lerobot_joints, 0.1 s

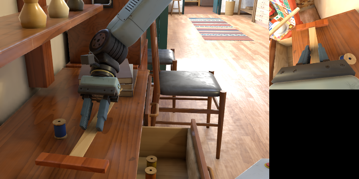R joints -76 61 -10 76 83 46 60, 320 872 68, -46 58 -67, 78 62 0, 29. Camera -221 1196 399, 71 -60 -36, -65 -76 0
{"j1.pos": -76.1, "j2.pos": 61.4, "j3.pos": -9.5, "j4.pos": 76.4, "j5.pos": 83.1, "j6.pos": 46.0, "j7.pos": 60.4, "grip.pos": 31}

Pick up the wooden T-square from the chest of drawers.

{"j1.pos": -76.7, "j2.pos": 58.5, "j3.pos": -11.8, "j4.pos": 80.0, "j5.pos": 86.4, "j6.pos": 42.1, "j7.pos": 63.3, "grip.pos": 0}
